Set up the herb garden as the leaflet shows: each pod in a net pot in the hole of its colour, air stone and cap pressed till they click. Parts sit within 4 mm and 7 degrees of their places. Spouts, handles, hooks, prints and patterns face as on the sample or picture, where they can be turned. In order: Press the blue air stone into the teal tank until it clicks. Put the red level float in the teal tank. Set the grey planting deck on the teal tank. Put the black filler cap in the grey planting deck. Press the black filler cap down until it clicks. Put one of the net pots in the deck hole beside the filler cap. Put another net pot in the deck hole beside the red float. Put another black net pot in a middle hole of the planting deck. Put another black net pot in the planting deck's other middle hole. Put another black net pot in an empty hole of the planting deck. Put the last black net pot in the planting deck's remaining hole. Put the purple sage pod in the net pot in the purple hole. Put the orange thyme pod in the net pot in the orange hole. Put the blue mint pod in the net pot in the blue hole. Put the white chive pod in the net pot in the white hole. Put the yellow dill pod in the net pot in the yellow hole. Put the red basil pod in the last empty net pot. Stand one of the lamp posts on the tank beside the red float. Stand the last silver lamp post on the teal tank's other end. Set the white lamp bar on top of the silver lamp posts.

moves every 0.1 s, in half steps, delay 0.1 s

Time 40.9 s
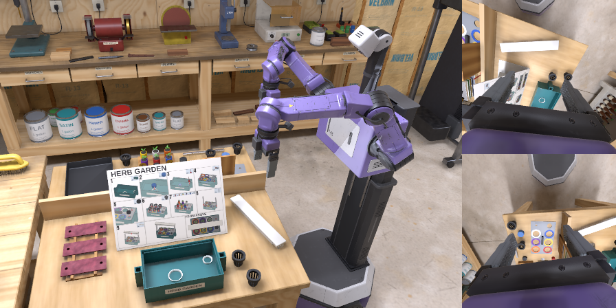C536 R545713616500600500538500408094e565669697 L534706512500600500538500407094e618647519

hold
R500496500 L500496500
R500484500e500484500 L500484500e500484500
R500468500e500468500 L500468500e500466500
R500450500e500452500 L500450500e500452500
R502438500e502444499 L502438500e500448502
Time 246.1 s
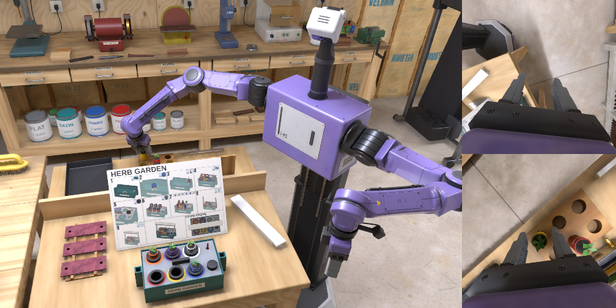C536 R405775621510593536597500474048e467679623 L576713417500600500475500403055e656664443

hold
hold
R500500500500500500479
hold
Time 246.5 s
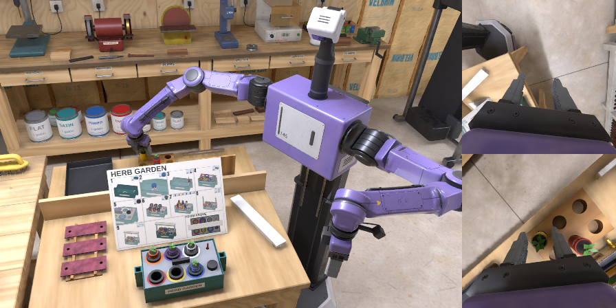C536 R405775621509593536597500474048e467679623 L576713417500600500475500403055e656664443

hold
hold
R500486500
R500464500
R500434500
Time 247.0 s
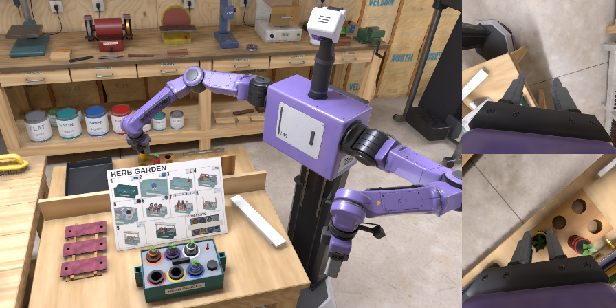C536 R405774621509593536597500474030e467679624 L576713417500600500475500403055e656664443

R500412500
R502400495499498498500
R505394488499494498500
R513400466499482498500
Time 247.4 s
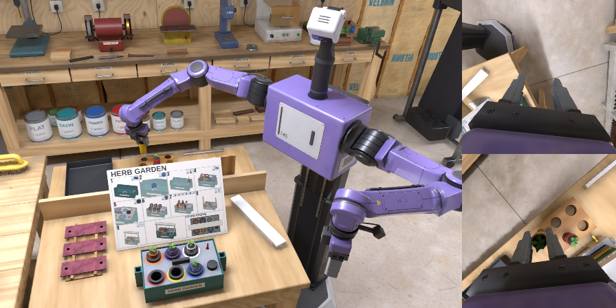C536 R405761621509593536597500475030e470675630 L576713417500600500475500403055e656664443

R521412434500464500500
R528422410502452499500
R531426399502444499500
R531426394502442499500
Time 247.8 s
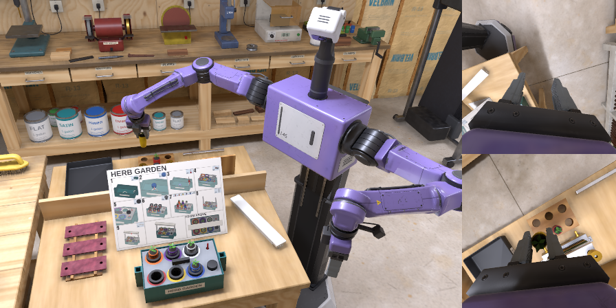C536 R408745612503593537600500492030e474674637 L576713417500600500475500403055e656664443

R531428394500442500500
R533428393500442500500
R533430393499442498500
R533430393501442497500e485478476
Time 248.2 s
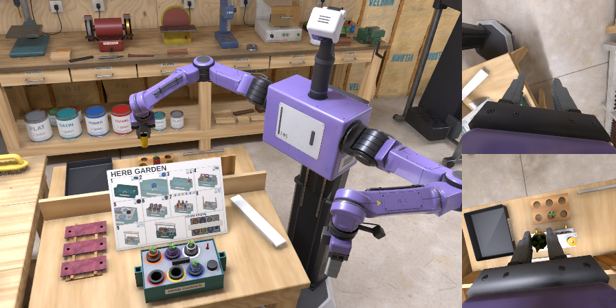C536 R414730591487593535595501532030e474672636 L576713417500600500475500403055e656664443

R533430393499444498500e481480469
R533430393500444500500
R532430392500444500500
R532430392500442500500
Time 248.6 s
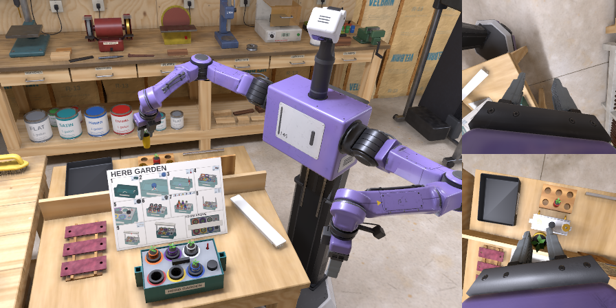C536 R420717571476593529578500563030e471668631 L576713417500600500475500403055e656664443

R534430391499442498500
R537436389499442498500
R537444384500440500500
R540458381500438500500
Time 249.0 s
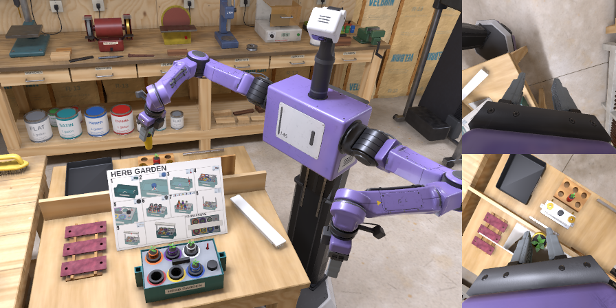C536 R426705551468593519550500586030e468661623 L576713417500600500475500403055e656664443

R540470376498436501500e483480436
R542488372497436499500e483490432
R542506372499436498500e483500427
R543524374500436500500
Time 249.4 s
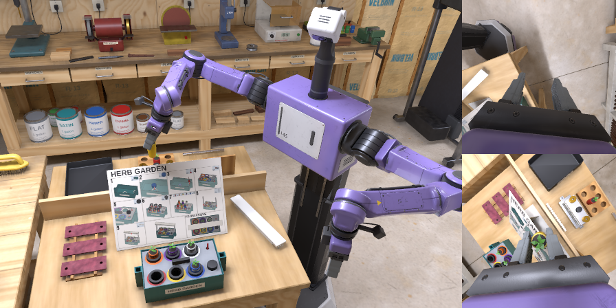C536 R434701529463593505513500599030e465656611 L576713417500600500475500403055e656664443

R542538377498438501500
R542548380498440501500
R541554382497442499500e490530428
R540558385497442499500e492538427
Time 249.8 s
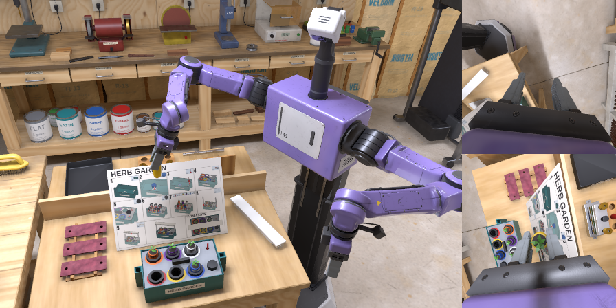C536 R440706510463593493479499598030e463657598 L576713417500600500475500403055e656664443

R540560385497442499500e497538427
R540560385498442501500e502538424
R543562386498442501500e506542424
R543562386498442501500e512544421
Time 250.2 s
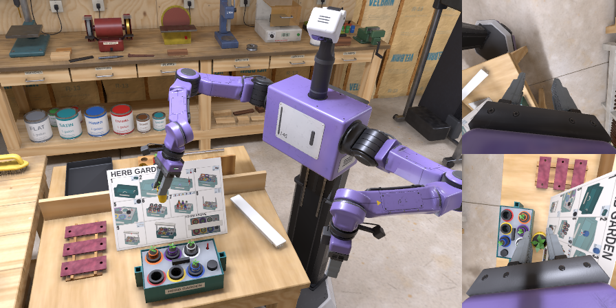C536 R448716489469593481446499584030e462663584 L576713417500600500475500403055e656664443

R543560386497442499500e518548415
R541560387497444499500e524548419
R541560387497444499500e533552414 Le500500500
R540562389498444501500e542552409
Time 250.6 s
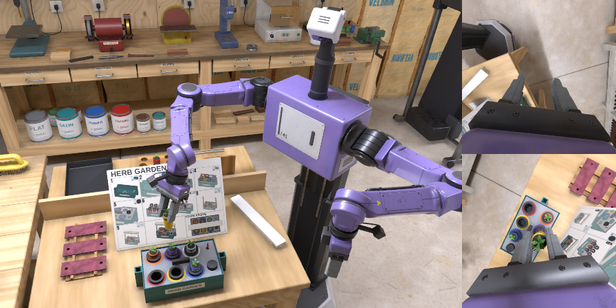C536 R456727468478593471420500560030e465671568 L576713417500600500475500403055e656665443

R540564394498446501500e551554409
R532564417498456501500
R520558448498472501500
R505546477
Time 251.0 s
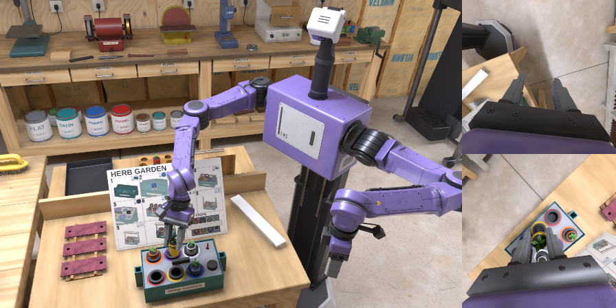C536 R464739448490593465404500528030e473680552 L576713417500600500475500403055e656664443

R499528494498496501500
R497514499
hold
hold
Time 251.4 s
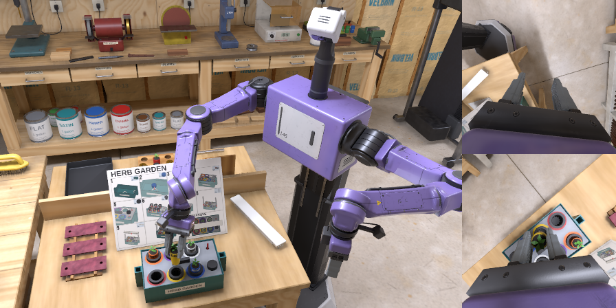C536 R464744446491593464403500525030e476683549 L576713417500600500475500403055e656664443

hold
hold
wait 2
R499522503
R499544503
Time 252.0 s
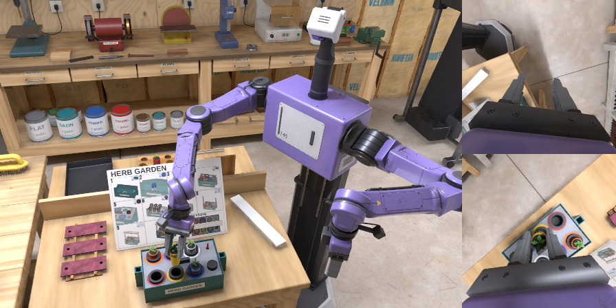C536 R464744446491593464403500525030e476683549 L576713417500600500475500403055e656664443

R501564502
R500566500e512534493
R500560500e513534495
R500550500
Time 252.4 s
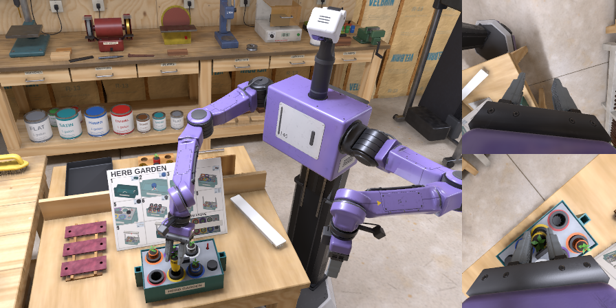C536 R464753446491593464403500525030e477687549 L576713417500600500475500403055e656664443

R500542500
R500540500
R500536500
R498530501
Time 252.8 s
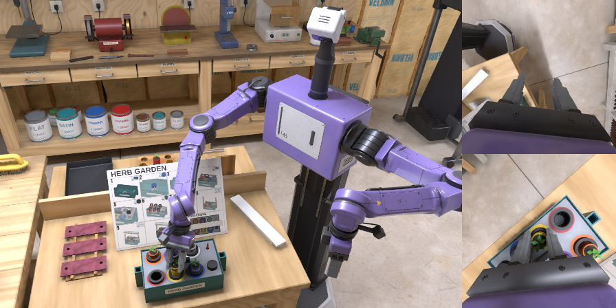C536 R464762446491593464403500525030e480692547 L576713417500600500475500403055e656664443

R501518502
R501508502
hold
R500500500
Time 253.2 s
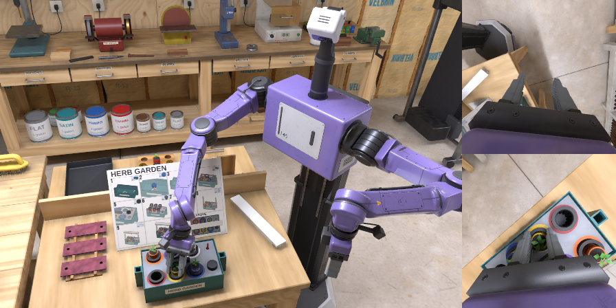C536 R464766446491593464403500525030e481693547 L576713417500600500475500403055e656664443

hold
R500500500500500500513
hold
hold
hold
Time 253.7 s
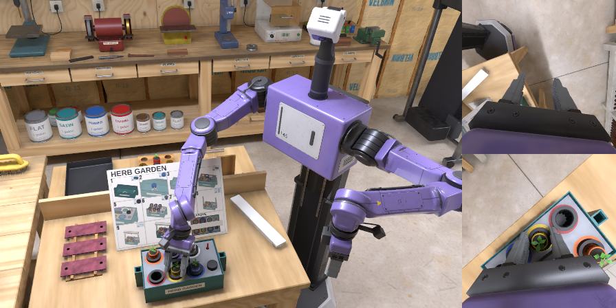C536 R464766446491593464403500525043e481693547 L576713417500600500475500403055e656664443

R500496500
R500474500
R498448501e484480513
R498418508500502500500e472466524
R494404522502502499500
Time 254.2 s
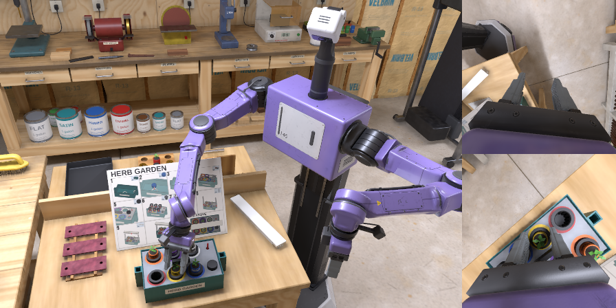C536 R464761446490593464403500525043e480692547 L576713417500600500475500403055e656664443

R487408555505506497500
R475420589511508496505
R470432612516510496500e445458587
R467436620518510495500
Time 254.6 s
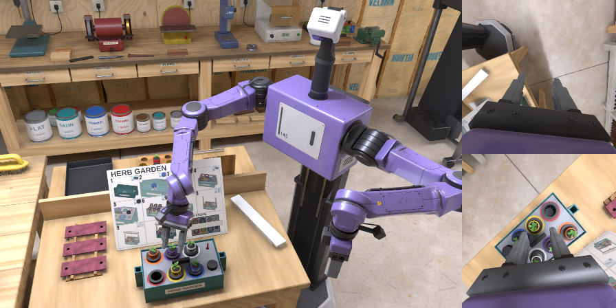C536 R462745457490594468404500529048e471683556 L576713417500600500475500403055e656664443

R468436622517510493500
R468436622517512493500
R468436622517512493500e474460591
R468436622517512493500e482464592
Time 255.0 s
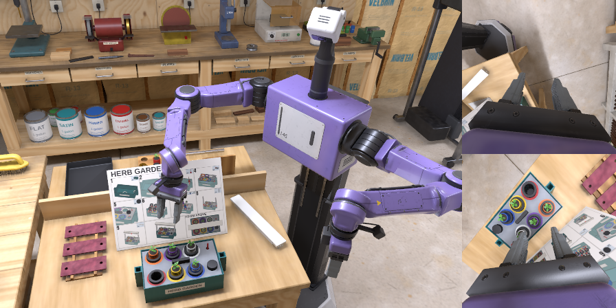C536 R456735475491597476406500534048e463676573 L576713417500600500475500403055e656664443

R468436622517510493500e488466591
R469438624517510493500e493468588
R469440624518512490500e498470585
R469442624518512490500e503474580
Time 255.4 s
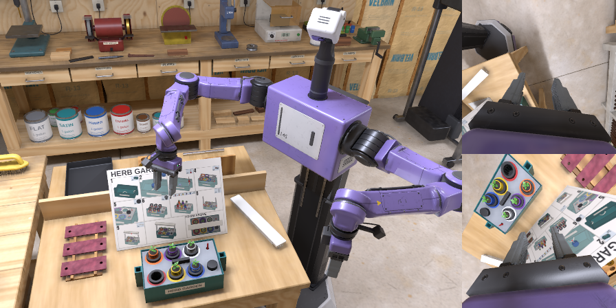C536 R451723497493599485409500540048e461669589 L576713417500600500475500403055e656665443

R469452626518512490500e507482585
R467464632518512490500
R466482635518512490500
R465500637518512490500
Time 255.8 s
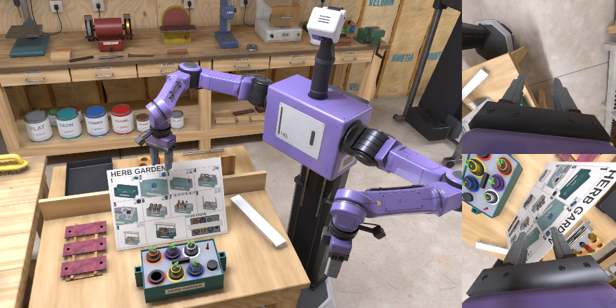C536 R445714519497600495412500547048e462666605 L576713417500600500475500403055e656664443

R466520635518512490500
R467536632518512490500
R469552626517512489500
R471562623515512490500
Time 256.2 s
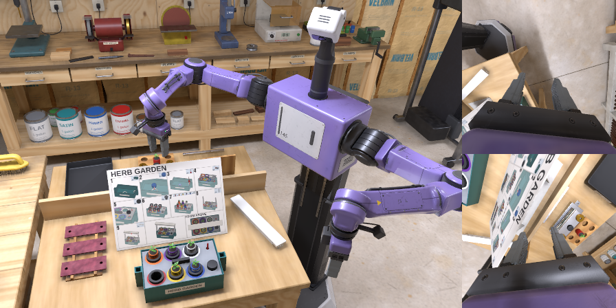C536 R439717546504600506416500554048e465667620 L576713417500600500475500403055e656664443

R472568620515512490500
R471570618516512491500
R473570617515512490500
R473568617513510491500
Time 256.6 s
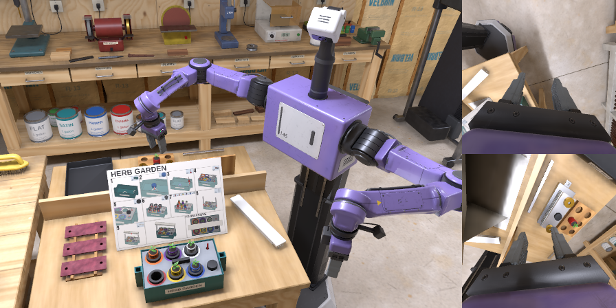C536 R433729567510598514420500560048e470671630 L576713417500600500475500403055e656664443

R473568617513510491500
R472568616513510491500
R472568616513512491500
R473568615513512491500
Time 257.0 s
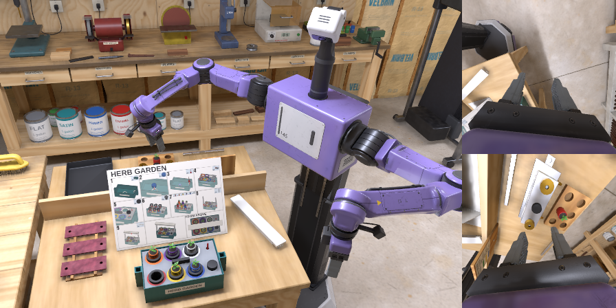C536 R428742588518596520424500565048e475675637 L576713417500600500475500403055e656664443

R473570610511510492500
R476570602510508493500
R483564573508506493500
R491554541
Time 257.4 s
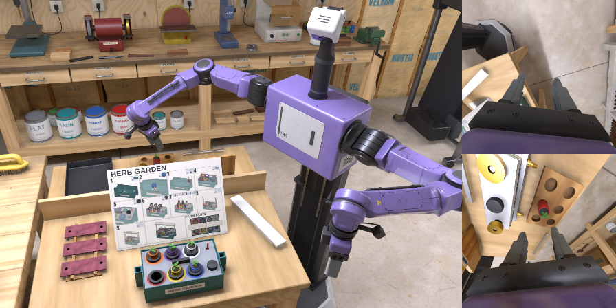C536 R424753605525594525428500570048e476676638 L576713417500600500475500403055e656664443

R496536514
R498520505
hold
hold
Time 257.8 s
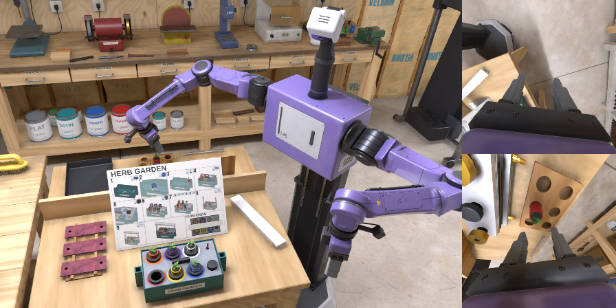C536 R423760610527593526429500571048e474677637 L576713417500600500475500403055e656664443

hold
hold
hold
R501520497
R502540499
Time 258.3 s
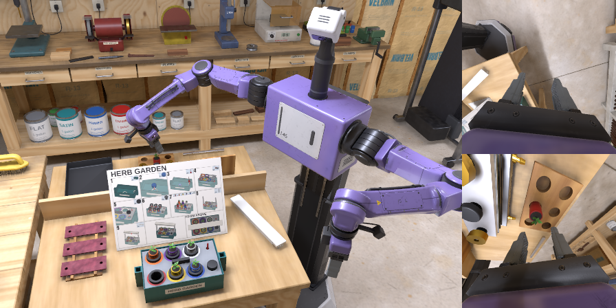C536 R423761611526593526429500571048e474677637 L576713417500600500475500403055e656664443

R502558499
R500564500e488516477
R500558500e489518481
R500544500
